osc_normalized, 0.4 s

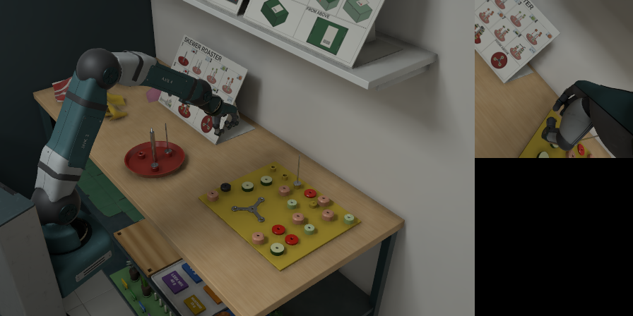R 670 -47 176, 6 0 -100, 99 -11 6, 7, tips 18 31 106, 18 63 108, 6 43 74. Base. Camera -461 -941 1081, 66 49 -57, 60 -80 0

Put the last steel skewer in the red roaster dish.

[0.208, -0.581, -0.013, -0.001, 0.005, -0.217, 0.84, 0.000, 0.000, 0.000, 0.000, 0.000, 0.000, 0.000, 0.000, 0.000, 0.000, 0.000, 0.000]
